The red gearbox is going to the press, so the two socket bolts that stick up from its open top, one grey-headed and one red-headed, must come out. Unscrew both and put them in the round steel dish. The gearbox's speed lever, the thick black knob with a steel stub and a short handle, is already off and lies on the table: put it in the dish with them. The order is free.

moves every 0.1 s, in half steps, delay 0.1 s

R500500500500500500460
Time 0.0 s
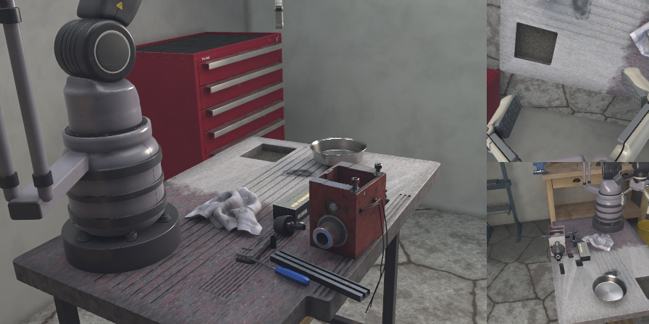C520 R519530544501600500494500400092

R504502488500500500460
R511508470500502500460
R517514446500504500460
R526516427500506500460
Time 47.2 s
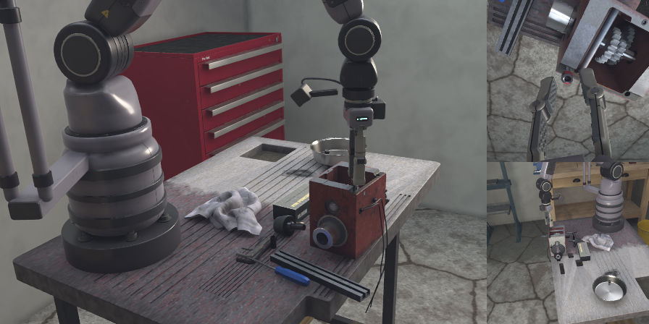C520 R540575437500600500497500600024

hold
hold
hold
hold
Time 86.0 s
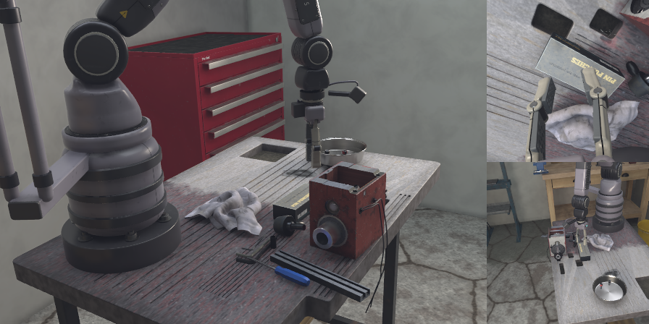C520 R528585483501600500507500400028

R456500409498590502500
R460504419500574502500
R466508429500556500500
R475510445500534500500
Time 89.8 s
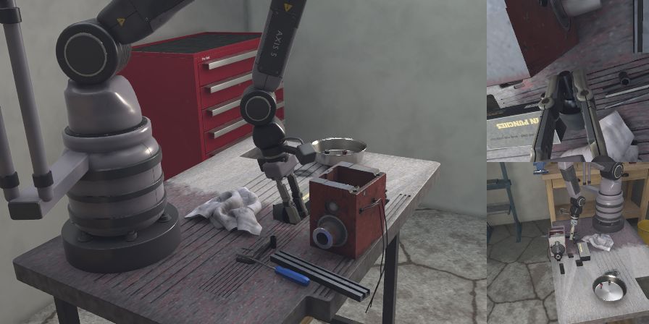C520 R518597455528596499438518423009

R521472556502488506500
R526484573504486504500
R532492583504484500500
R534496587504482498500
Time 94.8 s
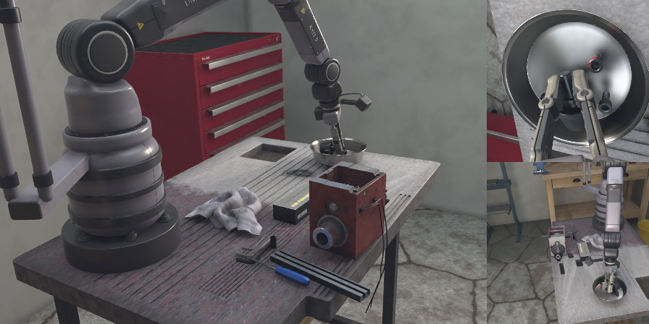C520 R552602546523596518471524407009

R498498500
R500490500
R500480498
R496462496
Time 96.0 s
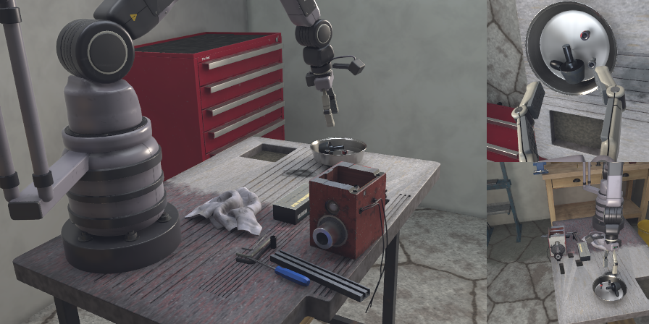C520 R547580542523596519471525408050

R500500500
hold
hold
hold
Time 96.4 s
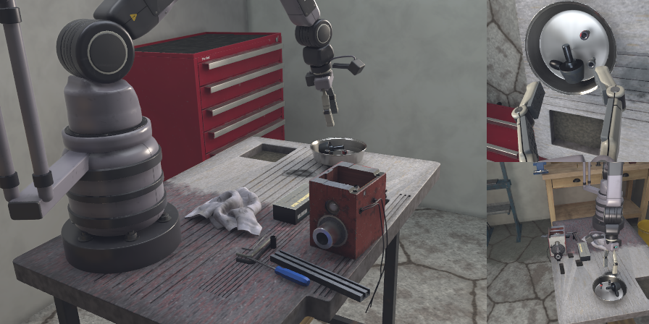C520 R547580542523596519471525408050

hold
hold
hold
hold
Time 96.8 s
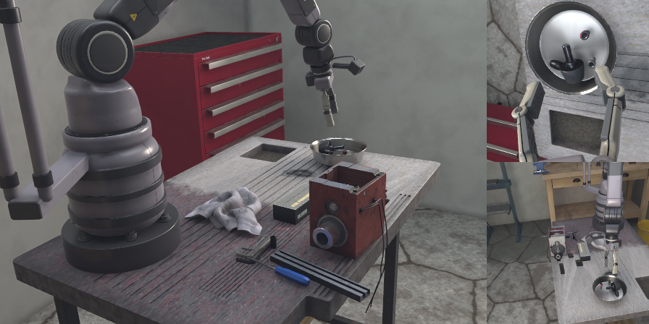C520 R547580542523596519471525408050

done
